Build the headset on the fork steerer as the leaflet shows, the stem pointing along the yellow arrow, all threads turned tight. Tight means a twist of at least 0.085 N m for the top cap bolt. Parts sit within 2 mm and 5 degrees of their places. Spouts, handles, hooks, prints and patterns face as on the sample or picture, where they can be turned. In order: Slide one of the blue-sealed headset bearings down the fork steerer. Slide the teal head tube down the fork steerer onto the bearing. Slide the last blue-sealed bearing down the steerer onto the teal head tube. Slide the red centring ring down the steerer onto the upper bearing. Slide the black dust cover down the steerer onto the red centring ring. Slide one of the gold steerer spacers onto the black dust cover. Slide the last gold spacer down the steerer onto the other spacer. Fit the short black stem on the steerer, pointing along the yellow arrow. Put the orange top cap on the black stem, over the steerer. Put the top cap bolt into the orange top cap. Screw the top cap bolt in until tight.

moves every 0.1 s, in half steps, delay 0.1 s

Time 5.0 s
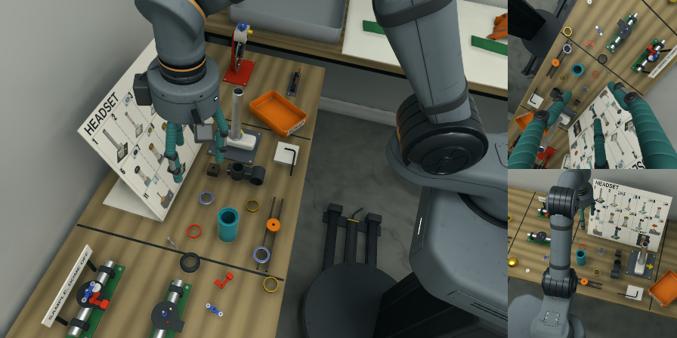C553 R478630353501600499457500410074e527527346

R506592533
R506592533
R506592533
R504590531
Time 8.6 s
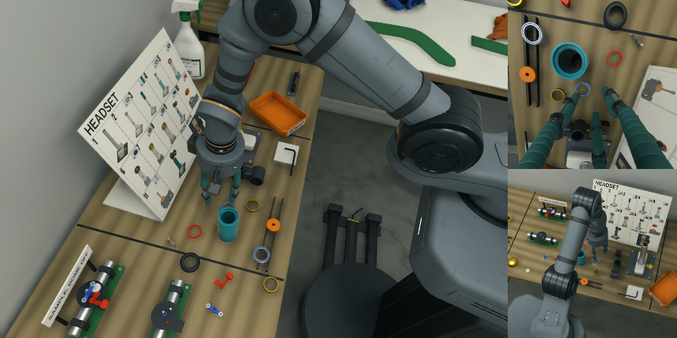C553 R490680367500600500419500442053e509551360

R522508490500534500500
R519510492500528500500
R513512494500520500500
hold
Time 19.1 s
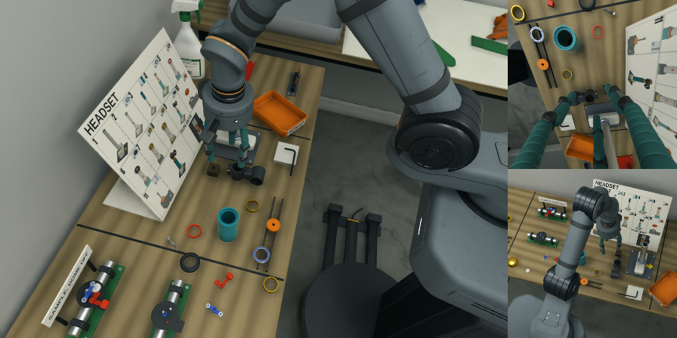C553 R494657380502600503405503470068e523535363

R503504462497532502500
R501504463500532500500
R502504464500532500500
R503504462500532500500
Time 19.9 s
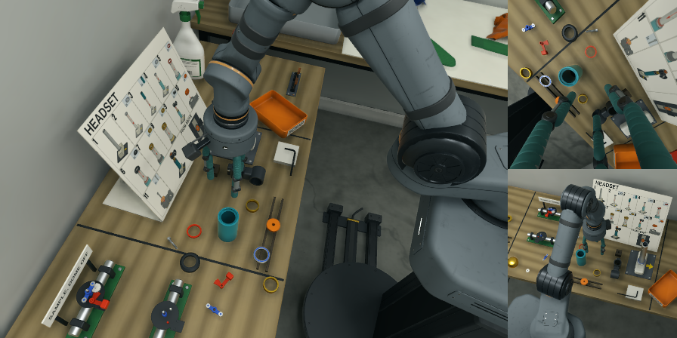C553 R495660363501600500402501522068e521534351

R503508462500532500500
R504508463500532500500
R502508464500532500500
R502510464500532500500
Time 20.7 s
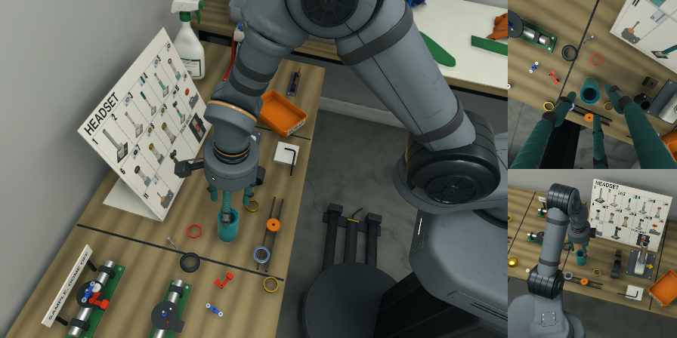C553 R496664348501600500420501560068e518536341

hold
hold
R500518500500500500495
R500536500
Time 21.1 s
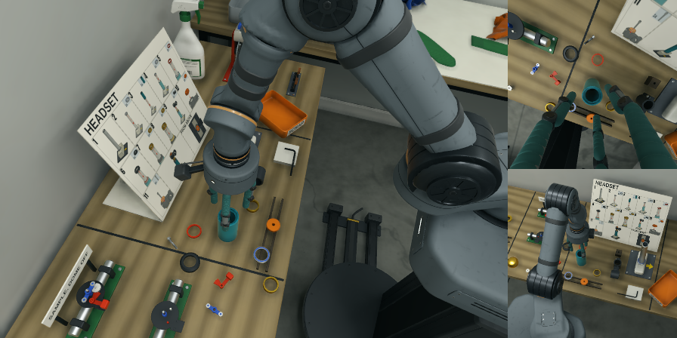C553 R496665347501600500420500560068e517537341

R500538500
R500532500
R500526500
R500520500
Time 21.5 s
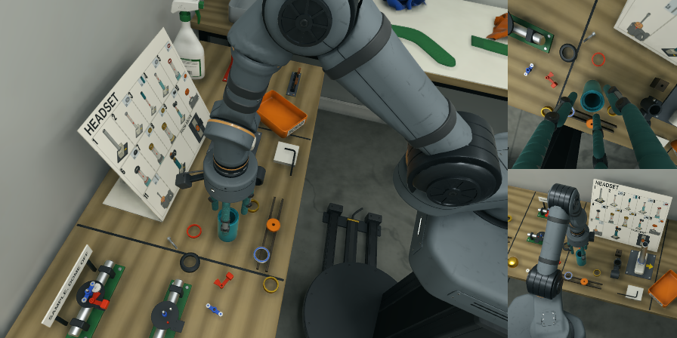C553 R496673347501600500420501560063e513543342

R500512500
R500504500
hold
hold
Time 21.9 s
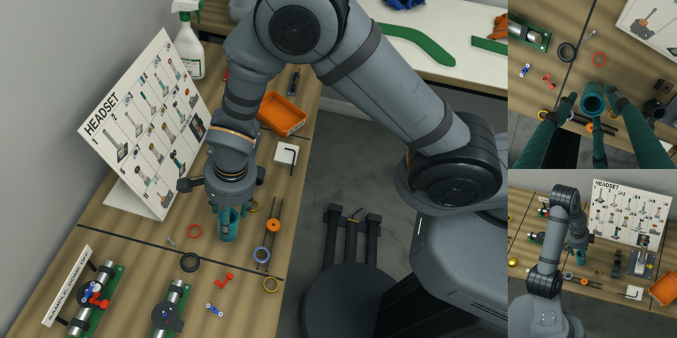C553 R496675347501600500420501560063e512544342

R500500500500500500480
hold
hold
hold
hold
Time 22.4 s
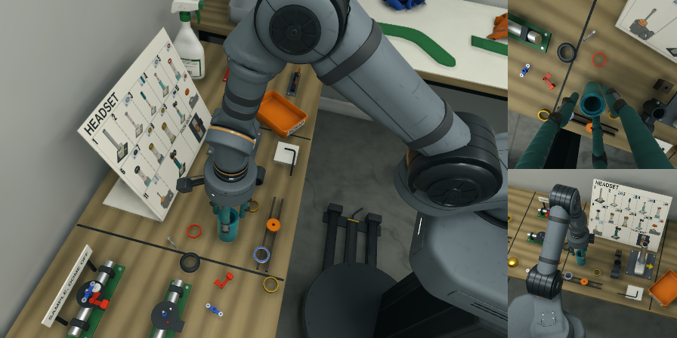C553 R496675347501600500420501560048e512544342

hold
hold
R500500500500500500495
R500492500
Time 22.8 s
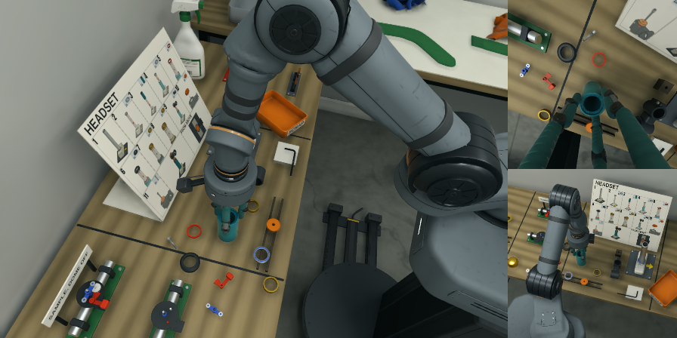C553 R496675347501600500420500560047e512544342

R500478500
R501454509
R502426523
R502414538
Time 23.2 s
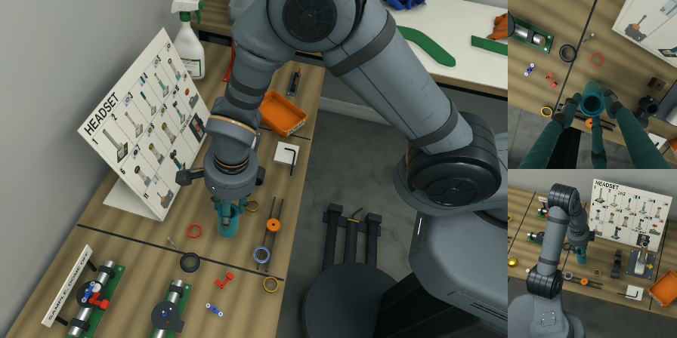C553 R496665349500600500420500560047e518537342

R502416552499500498500
R500420563
R501424568
R501426572
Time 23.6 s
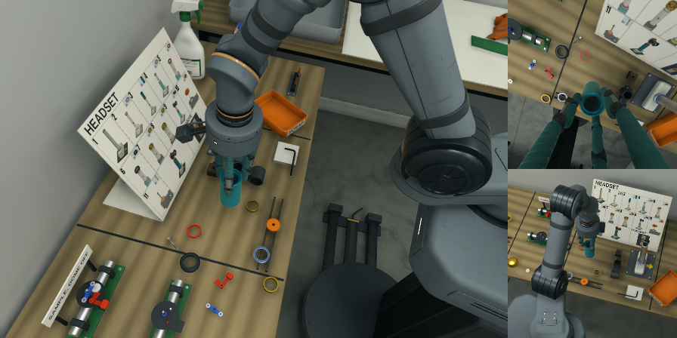C553 R496647362501600499420501560047e529527348

R502430577
R501436579
R502440584
R503444585
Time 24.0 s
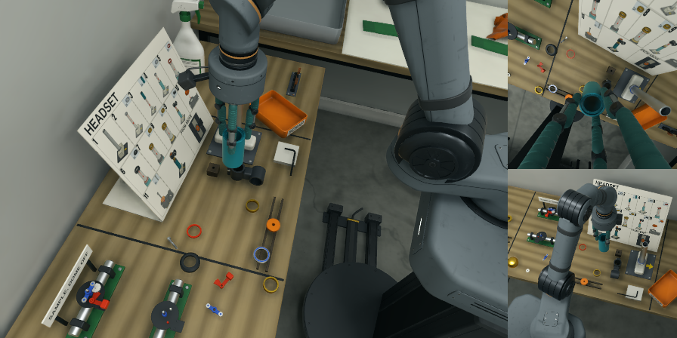C553 R496634377501600499420501560047e536523354

R503448588
R502456591
R502462594
R501472597
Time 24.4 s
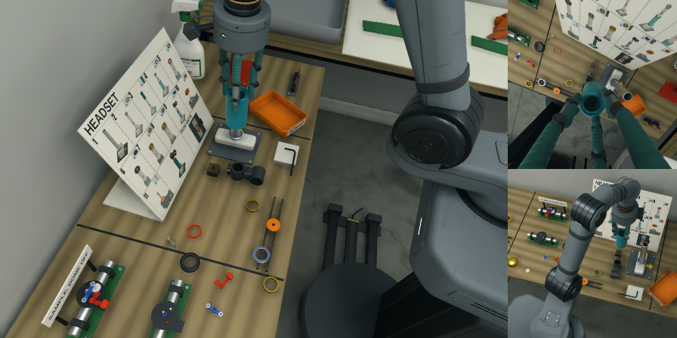C553 R497622400501600499420501560047e540524368

R502484598
R503496588
R502506567
R500508539
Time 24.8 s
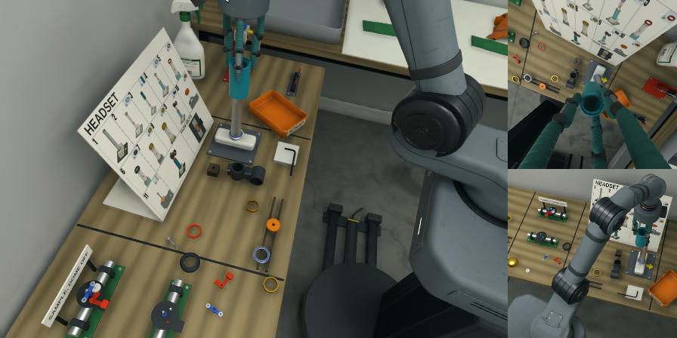C553 R498621418501600498420502560047e539529381

R499502516
hold
hold
hold
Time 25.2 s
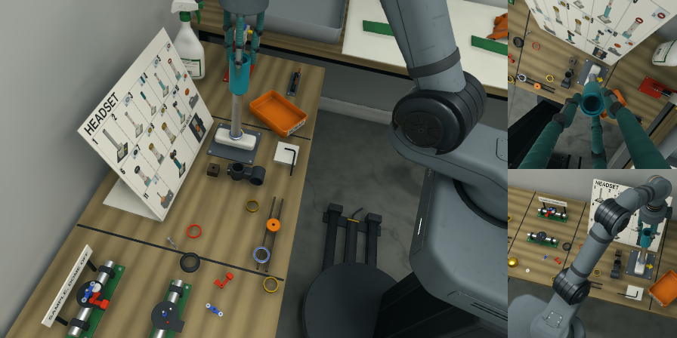C553 R498621420500600499420501560047e539530382

R502512499
R501526497
R499534498
R500540500
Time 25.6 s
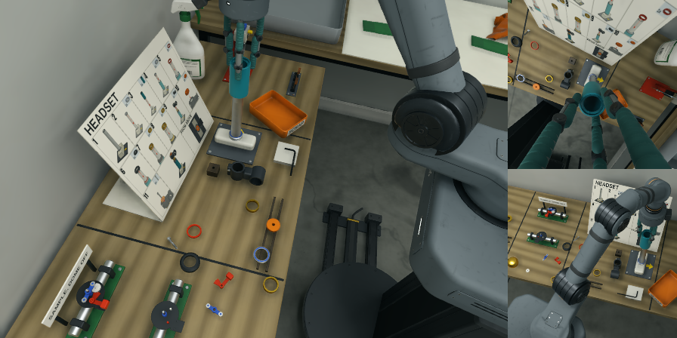C553 R498626420501600499420501560047e537531382

R500550500
R500558500
R500560500
R500562500
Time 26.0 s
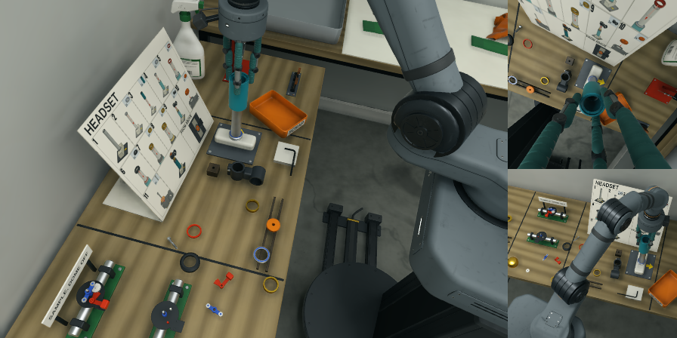C553 R498637420501600499420501560047e535534384

R502562499
R500560500
R500560500
R500560500
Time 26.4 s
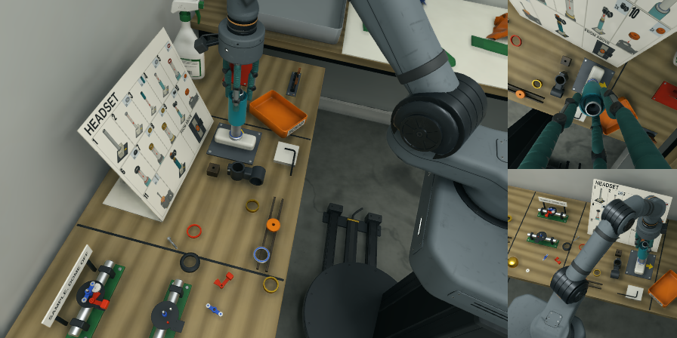C553 R498653420501600499420501560047e531542388

R500556500
R500548500
R500534500
R500518500
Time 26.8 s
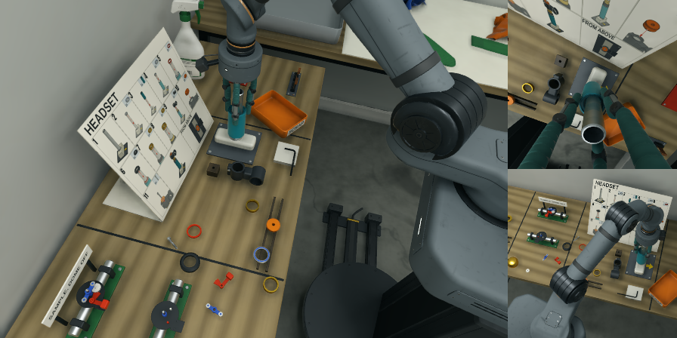C553 R498663420501600499420501560047e528548391

R502508499
hold
hold
hold
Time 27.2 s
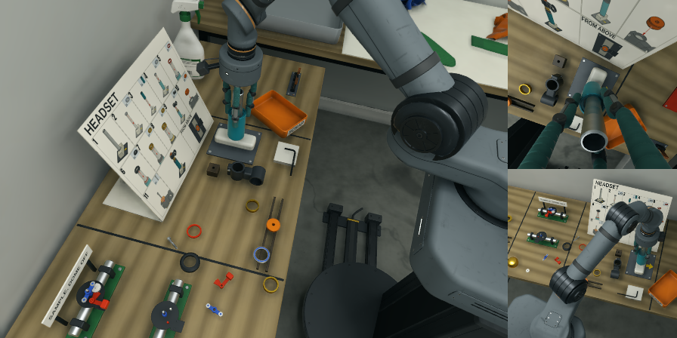C553 R498664420500600500420500560047e528549391

R500502500500500500512
hold
hold
hold
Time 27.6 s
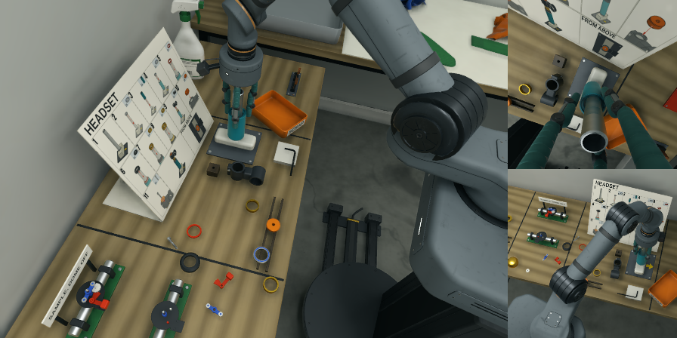C553 R498665420500600499420500560058e528549391

hold
hold
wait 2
R500484500
R500464500
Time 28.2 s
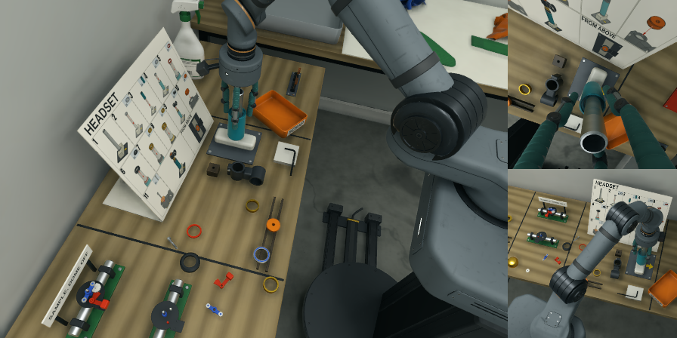C553 R498664420500600499420501560059e528548390

R500436500
R502414499
R501404497499500498500
R503406493
